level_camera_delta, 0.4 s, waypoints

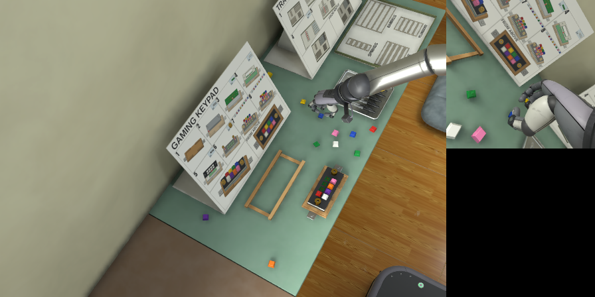R 184 1245 871, 0 100 0, -87 1 49, 6, tips 15 26 90, 15 53 91, 5 36 62, -8 34 55. Base. Camera 1312, -9 85 52, 99 10 0

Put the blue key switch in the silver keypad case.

R502537538501497501501t500500500i500500500m500501500r500500500 B500500500
